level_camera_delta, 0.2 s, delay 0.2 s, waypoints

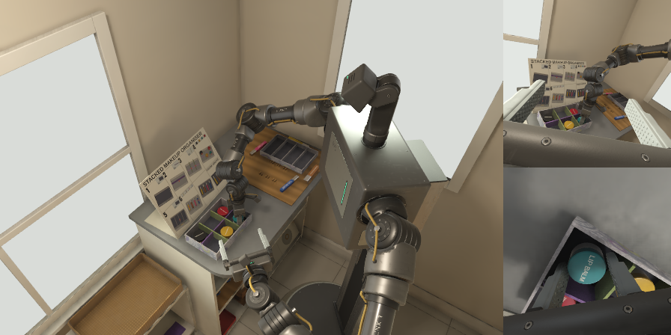R -56 1346 1048, 0 100 0, 19 0 -98, 52. L -28 955 664, -29 7 95, 95 -8 30, 110. Base. Camera 1381, 0 70 71, 100 0 0

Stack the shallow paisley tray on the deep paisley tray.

R500470500500501499501 L501499500 B500500500
